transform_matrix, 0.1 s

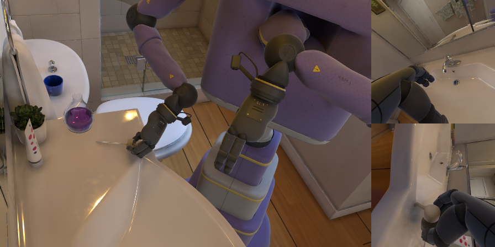R 365 -293 37, 20 -67 -71, 96 28 0, 26, tips 17 18 105, 26 59 106, 7 59 106. L 477 -21 322, 0 0 -100, -100 0 0, 83, tips 17 11 104, 26 -92 107, 7 -92 107. Camera 969 12 858, -67 -19 -72, -42 89 15
right matrix: -0.204 0.959 0.199 0.365 0.685 0.285 -0.671 -0.293 -0.700 -0.001 -0.714 0.037; gripper: 0.026; thumb: 0.017 0.018 0.105; index: 0.026 0.059 0.106; middle: 0.007 0.059 0.106
left matrix: 0.001 -1.000 -0.002 0.477 -1.000 -0.001 0.001 -0.021 -0.001 0.002 -1.000 0.322; gripper: 0.083; thumb: 0.017 0.011 0.104; index: 0.026 -0.092 0.107; middle: 0.007 -0.092 0.107

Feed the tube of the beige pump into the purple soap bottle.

right matrix: -0.203 0.959 0.199 0.366 0.684 0.284 -0.672 -0.293 -0.701 -0.001 -0.714 0.048; gripper: 0.011; thumb: 0.019 0.037 0.100; index: 0.026 0.045 0.101; middle: 0.007 0.051 0.104
left matrix: 0.001 -1.000 -0.001 0.477 -1.000 -0.001 0.001 -0.021 -0.001 0.001 -1.000 0.322
